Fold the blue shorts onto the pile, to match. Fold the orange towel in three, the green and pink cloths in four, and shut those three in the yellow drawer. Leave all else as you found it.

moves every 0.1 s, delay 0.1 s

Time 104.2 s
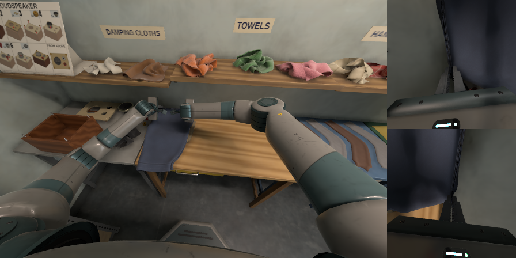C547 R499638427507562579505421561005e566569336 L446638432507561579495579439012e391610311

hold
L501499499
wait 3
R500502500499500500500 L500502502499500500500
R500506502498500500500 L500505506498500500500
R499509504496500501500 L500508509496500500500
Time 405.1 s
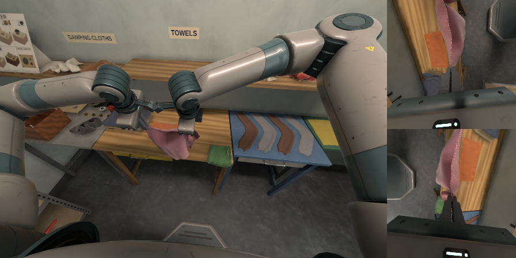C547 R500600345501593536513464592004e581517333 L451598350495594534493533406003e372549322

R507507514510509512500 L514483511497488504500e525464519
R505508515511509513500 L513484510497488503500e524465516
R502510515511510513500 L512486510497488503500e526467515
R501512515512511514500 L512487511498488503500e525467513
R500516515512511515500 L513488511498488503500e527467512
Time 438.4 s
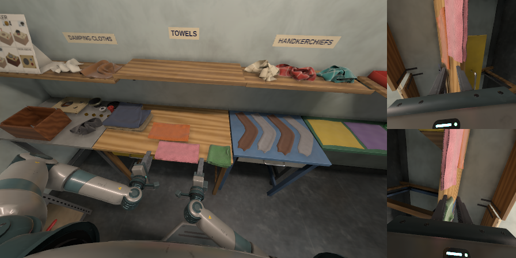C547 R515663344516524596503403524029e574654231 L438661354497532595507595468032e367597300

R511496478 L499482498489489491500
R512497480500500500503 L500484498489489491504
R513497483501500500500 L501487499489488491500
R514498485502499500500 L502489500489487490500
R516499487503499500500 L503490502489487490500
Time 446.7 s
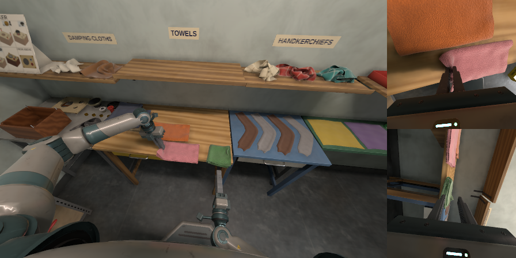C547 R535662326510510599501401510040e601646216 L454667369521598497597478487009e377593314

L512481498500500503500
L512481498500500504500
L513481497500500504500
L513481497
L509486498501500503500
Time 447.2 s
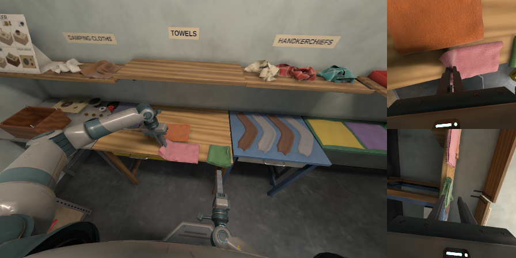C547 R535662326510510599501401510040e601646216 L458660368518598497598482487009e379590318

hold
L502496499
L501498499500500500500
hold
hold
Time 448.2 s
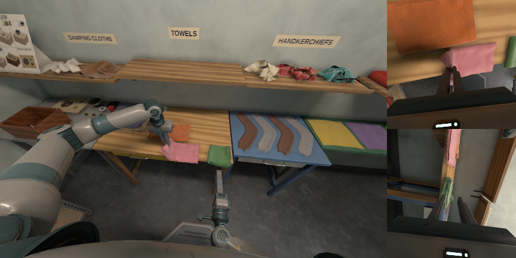C547 R535662326510510599501401510040e602646216 L464654368509600499599491487009e386588324

L530493495502500516500
L531495495502500516500
L531496495502500516500e554490528
L530498495502500515500e551484527
L528501495502500513500e548479525
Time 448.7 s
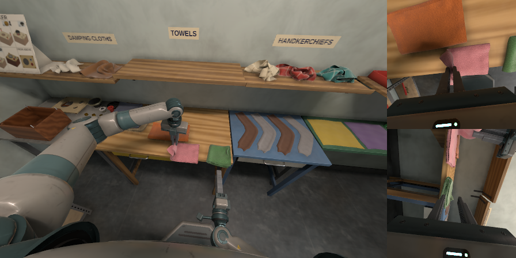C547 R535662326510510599501401510040e601646216 L476652366488599501598512487009e405587335

L526504495502500512500e545479521
L525506495502500511500e545480518
L524508496502500510500e546482516
L523510496502500510500e546488512
L523511497502500510500e547489510
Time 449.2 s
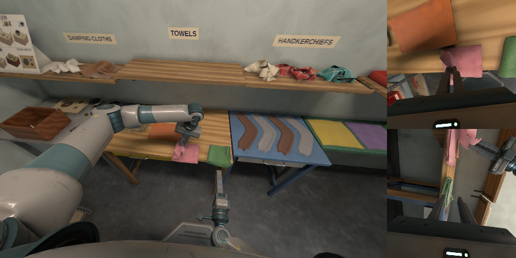C547 R535662326510510599501401510040e601646216 L487654364472596503595529487009e423580344

L522512496501500509500e546492507
L522513497501500509500e545495504
L521514496501500508500
L521516496502500508500
L519516496502500508500
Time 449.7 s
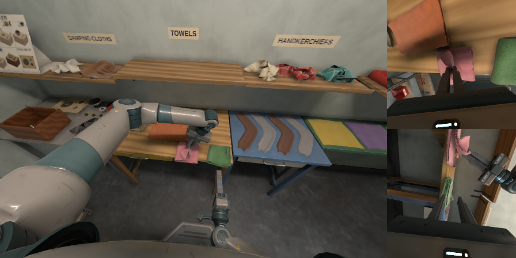C547 R535662326510510599501401510040e601646216 L495659363460591505591541488009e441577347

L514512497
hold
hold
hold
hold
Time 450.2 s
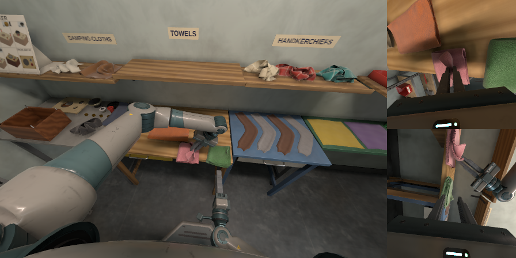C547 R535662326510511599501401510040e601646216 L501664363453588506587547488009e451580345

hold
hold
L498499500
hold
hold
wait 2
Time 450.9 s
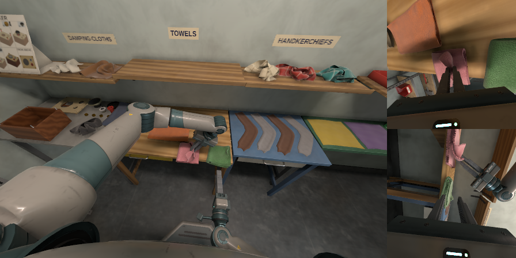C547 R535662326510510599501401510040e601646216 L500664363454588506588547488009e451580345

L503499499499500496513
L506499498499500492524
L509499498498500488500
L509499497498500486511
L510499498498500485500
L510500497498500485500
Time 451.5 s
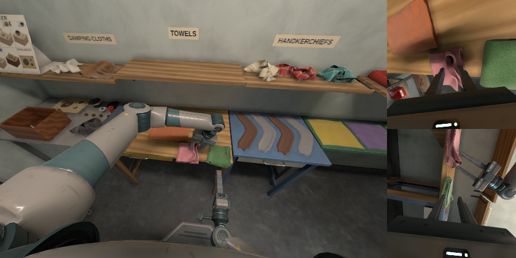C547 R535662326510510599501401510040e601646216 L503664363463593505592537488044e446580346

L510500498498500485500
L510500497498500486500
L511499498498500486500
L511498498499500487500e481502498
L511498498499500487500
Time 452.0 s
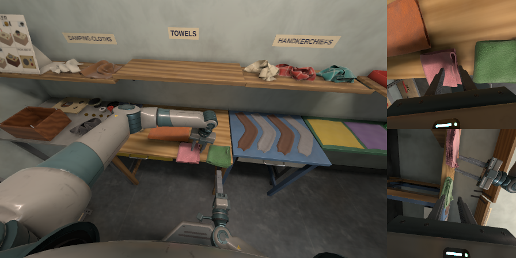C547 R535662326510510599501401510040e601646216 L507664362482598502597518487044e437582345

L509498498499500488500
L506498498
L504498498499500495500
hold
L500499499
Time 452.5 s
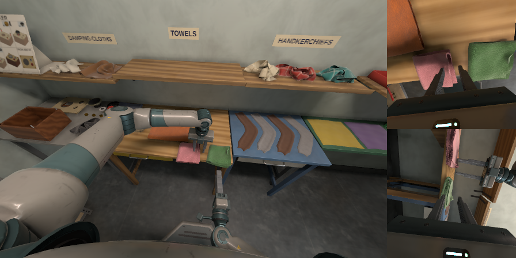C547 R535662326510510599501401510040e601646216 L511663361496600501599504487044e431583344

hold
hold
L500490499
L500481499
L500474499
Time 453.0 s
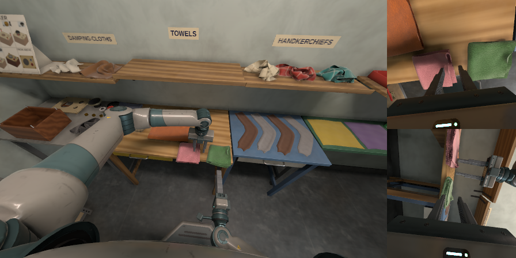C547 R535662326510510599501401510040e601646216 L511662361496600500599504487044e431583344

L499473499501501500500
L498474498504505500500
L496475498508510501500
L494476496510515501500
L490477494512517502500
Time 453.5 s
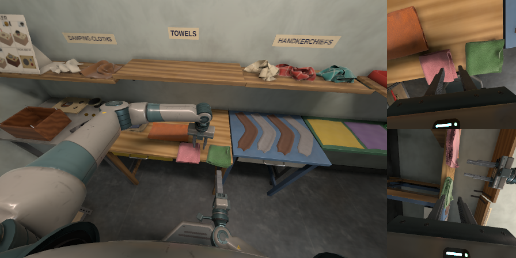C547 R535662326510510599501401510040e601646216 L510651361496600507598505478044e429577346

L486477492512517502500
L482479490513517502500e480482501
L478480488512517502500e476481500
L475480487512518502500
L472482485512518502500
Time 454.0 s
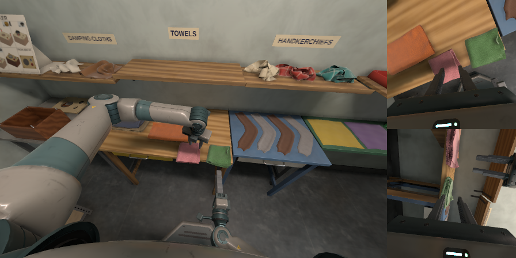C547 R535662326510510599501401510040e601646216 L504644358497597523591512459044e423571346

L470483483512517501500
L467485482512517501500
L467486482512516501500
L475490486509512502500
L485494491
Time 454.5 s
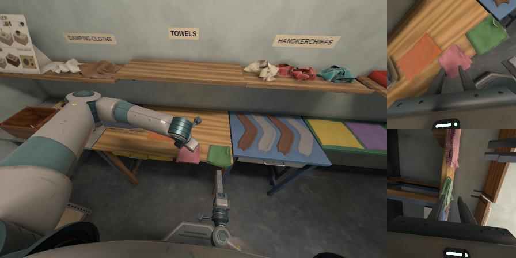C547 R535662326510510599501401510040e601646216 L492638352504592540579522442044e409566343

hold
hold
L500499499500500500500
hold
B500503500
B499513500
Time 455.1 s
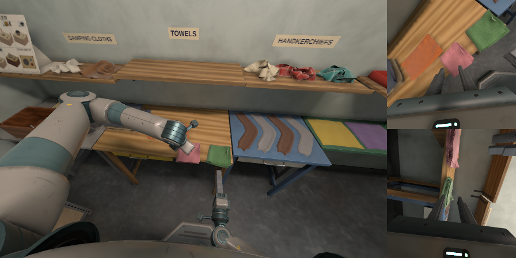C547 R535662326510510599501401510040e601646216 L490637351504591542576524440044e405565342

B499527500
B498541499
B497552499
B497560500
B497564500
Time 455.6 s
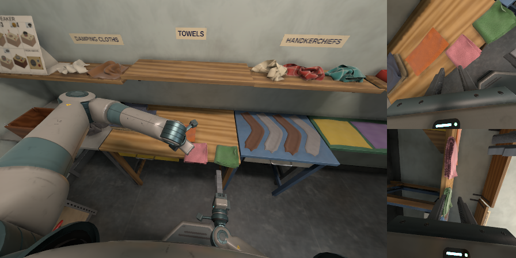C547 R534662326510511599501401510040e600646216 L489637351504591542576525440044e404565342

B497563500
B497559499
B497551500
B498541500
B498528500
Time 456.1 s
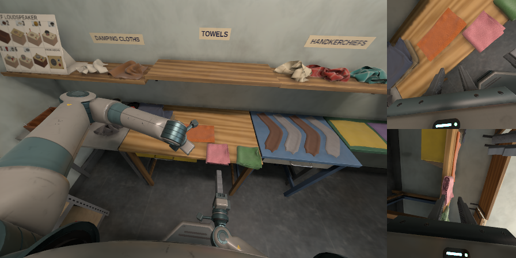C547 R536662326510510599501401510040e602646216 L490637351505591542576524440044e406565342

B499514500
hold
hold
hold
hold
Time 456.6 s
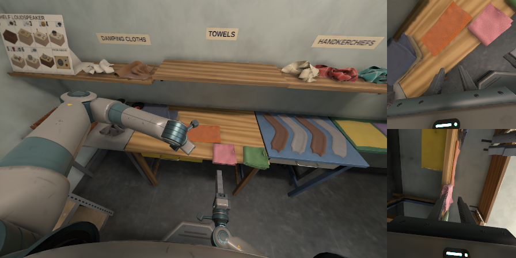C547 R535662326510511599502401510040e601646216 L490637351504591542576524440044e406566342

hold
hold
hold
hold
L495505495505503504497
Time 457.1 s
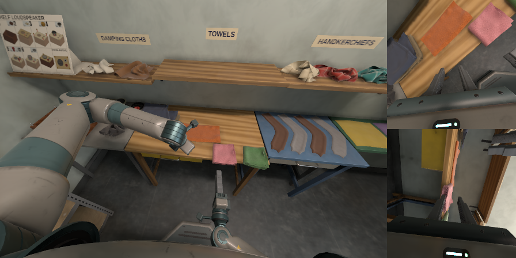C547 R535662326510510599501401510040e601646216 L490637351504591542576524440044e405565342

L488510491511506507500
L484515487515508510500
L482517486517509511500
L483519487517509512500
L483520487517509512500
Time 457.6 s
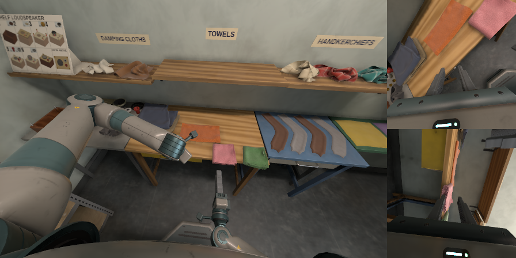C547 R535662326510510599501401510040e601646216 L485641348500585553569539439041e408570342

L483521489517509512500
L484521490516509511500
L488515492512507508500e504530491
Le490535484
Le481538478
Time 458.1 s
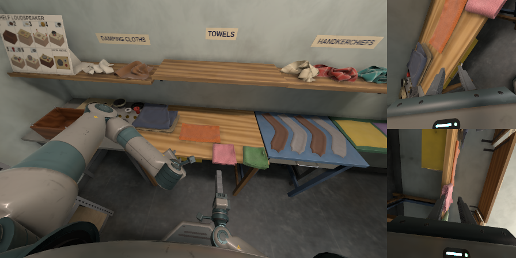C547 R535662326510511599501401510040e601646216 L479649344496570571554561442041e414580341

Le477540474
Le477541471
Le479541470
Le481541468
Le484540467
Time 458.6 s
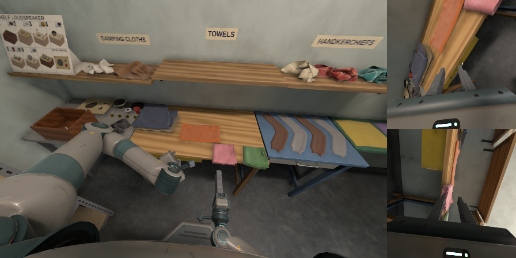C547 R535662326510511599501401510040e601646216 L479650343495569572552563443041e406596332

Le486539466
Le489538465
Le491537464
Le494536463
Le496536462
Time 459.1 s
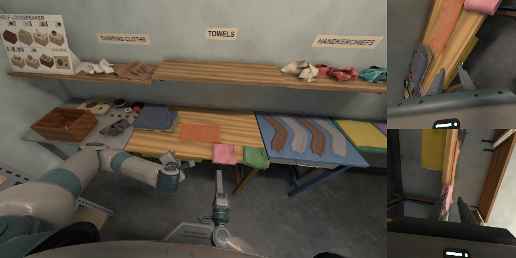C547 R535662326510511599501401510040e601646216 L479650343496569572552563442041e401611319

Le498535461
Le501535460
Le503534459
Le506533458
Le508532457
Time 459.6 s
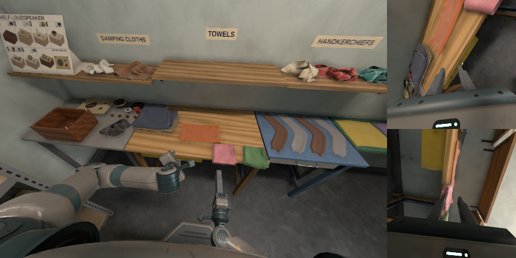C547 R535662326510511599501401510040e601646217 L479650343496569572552563442041e401628300

Le511531456
Le514531455
Le516530454
Le519528454
Le522527453
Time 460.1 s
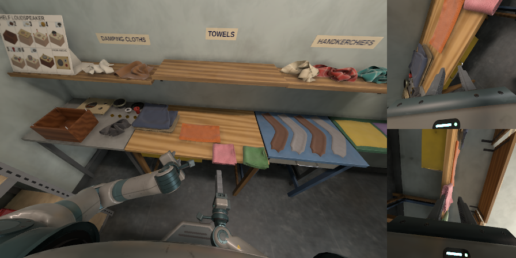C547 R535662326510510599501401510040e601646217 L479650344496569572552563442041e405638286

Le525525452
L498502499503500501500e520521453
L493509498507503505500e499511457
L488517497512505508500e475500461
L484524496516508511500e459492466
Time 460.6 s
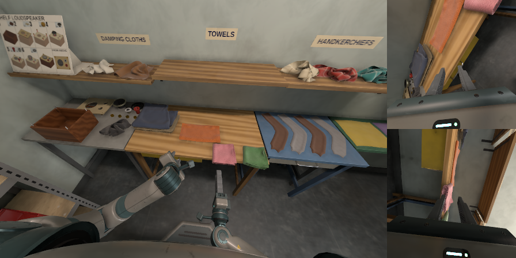C547 R535662326510510599501401510040e601646217 L478651344496568573551565443041e412647268

L482528495517509511497e453487469
L482530495518510511500e453484472
L483532496517510511500e457483476
L483534496517510512500e463483479
L483536496517510512500e469484482
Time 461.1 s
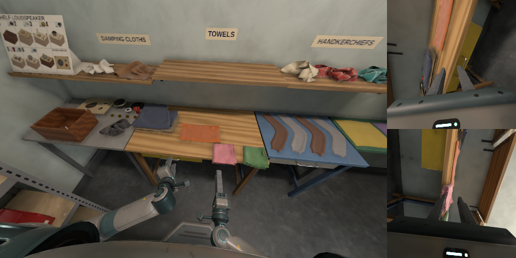C546 R535662326510510599501401510040e601646217 L472662343495549587534583455038e396643256

L484536497517510512500e474486486
L485536497517510512500
L486535498517510511500
L488535499516510511500
L490533504514509510500
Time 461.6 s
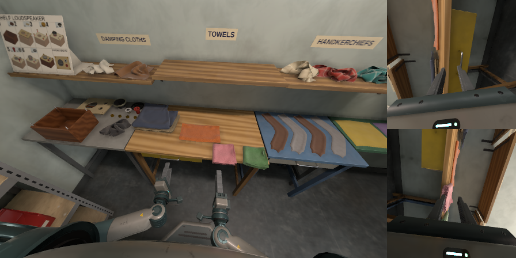C546 R535662326510510599501401510040e601646217 L465676342501527596515595473038e387638251

L492532511511507508497
L494530520510506507500
L496527522508505506500
L498518517
L499509509
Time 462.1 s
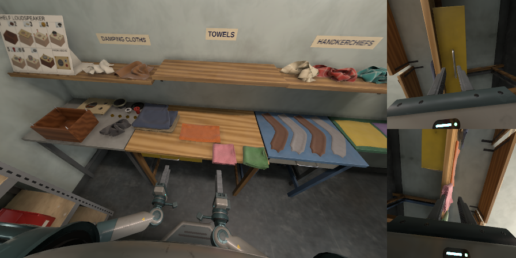C547 R535662326510511599501401510040e601646217 L462690348509510599501600490035e389639254

hold
hold
hold
hold
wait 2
L499501517
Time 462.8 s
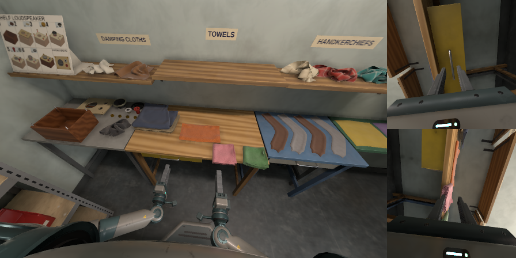C547 R535662326510511599501401510040e601646217 L462692349510509599499600491035e389639255

L499503534e507501523
L500504545
L503504544
L503503536
L503501527
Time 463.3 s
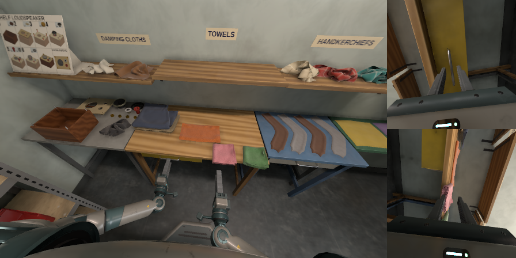C547 R535662326510511599501401510040e601646217 L462693362510509599500600491035e392640262

L502500517
L501500508
hold
L500499500500500501465
hold
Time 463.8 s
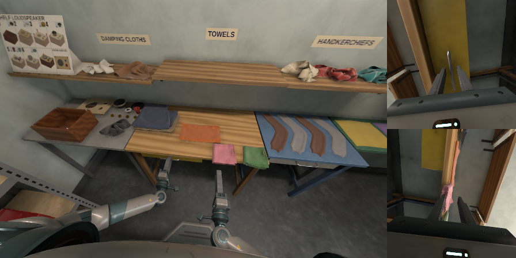C547 R535662326510510599501401510040e601646217 L462694368510509599500600491035e395640266

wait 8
L500499497
L499499494
L499499490
L498499485
L498499479
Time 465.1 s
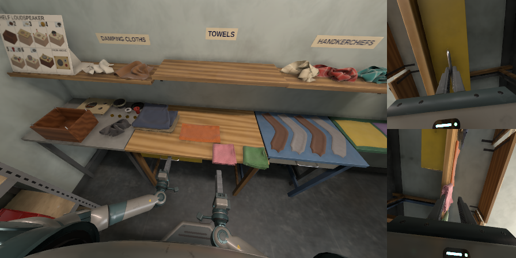C547 R535662326510511599501401510040e601646216 L462694367510509599499600491010e394640265

L497499473
L496499465
L496499458
L495499451e487496476
L494499446
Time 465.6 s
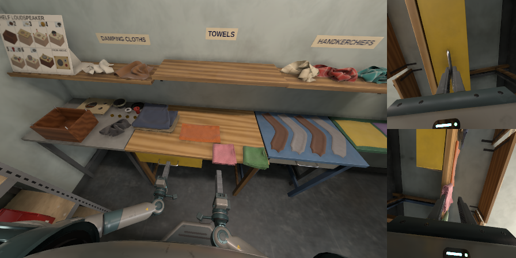C547 R535662326510510599501401510040e601646216 L461694356510509599499600491010e392640259

L494499442
L493499441
L493499442
L494499444
L494499448
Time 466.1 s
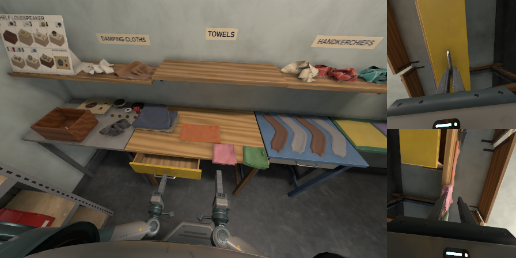C547 R535662326510510599501401510040e601646217 L458694335510509599499600491010e387638248

L495499453e492495478
L496499459
L497499465
L497499470
L498499475
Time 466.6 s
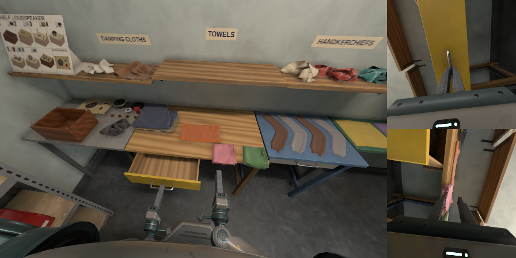C547 R535662326510511599501401510040e601646217 L457694319510509599499600491010e384636240

L499499481
hold
hold
hold
hold
L500499490
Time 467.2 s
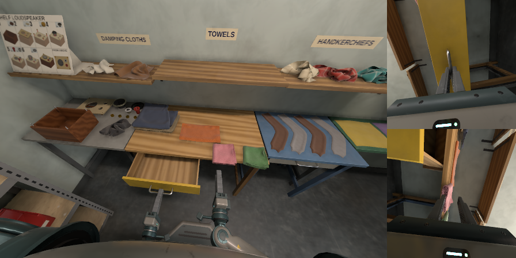C547 R535662326510510599501401510040e601646217 L456694314510509599499600491010e383636236

L499499484
L498499478
L498499476
L498499476
L498499477
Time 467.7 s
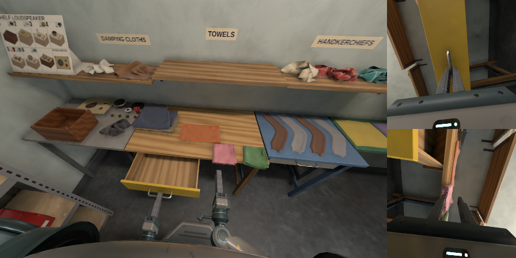C547 R535662326510510599501401510040e601646217 L455694308510509599499600491010e383635233

L499499482
hold
hold
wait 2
L500499492
L500499487
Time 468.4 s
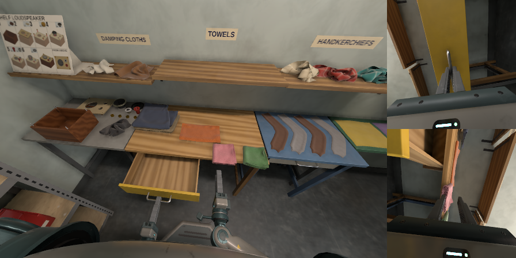C547 R535662326510510599501401510040e601646217 L455694304510509599499600491010e383635231

L499499482
L499499481
L499499484
hold
hold
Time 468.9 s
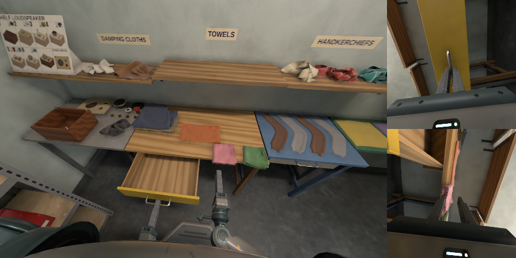C546 R535662326510510599501401510040e601646217 L454694300510509599499600491010e382634229

hold
hold
L500499488
L499499480e499498494
L499499479
hold
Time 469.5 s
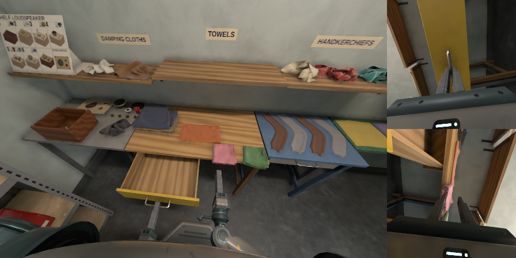C547 R535662326510511599501401510040e601646217 L454694297510509599499600491010e382634227

L500499492500500500500
hold
hold
L501499497
L501499497500500500518
hold
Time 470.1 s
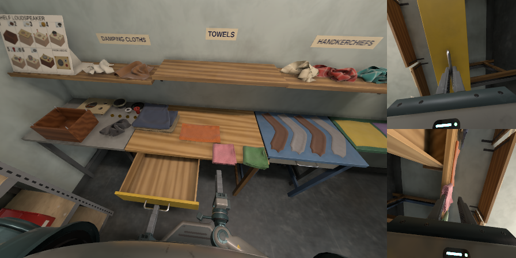C546 R535662326510510599501401510040e601646217 L454694294510509599499600491010e382634227

hold
hold
L500500500500500500517
hold
hold
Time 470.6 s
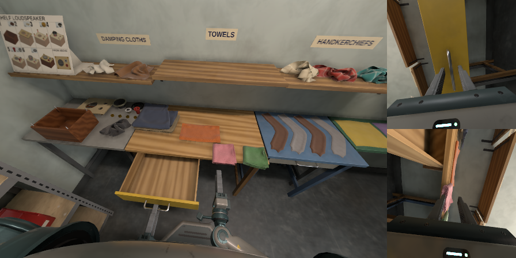C546 R535662326510510599501401510040e601646217 L454694294510509599499600491045e382634227

hold
L500499495
L499498486
L498498478
L497497473
L496490476
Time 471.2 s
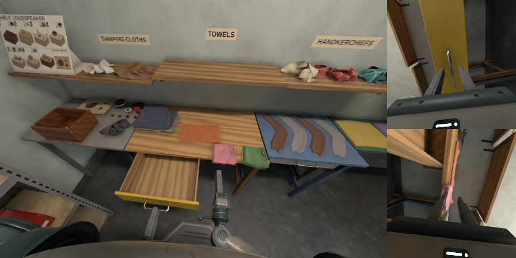C546 R535662326510510599501401510040e601646217 L453693289510509599499600491045e382633225

L495477485
L493462495
L491449502
L492446508500500500503
L493450515499500500500e472478510
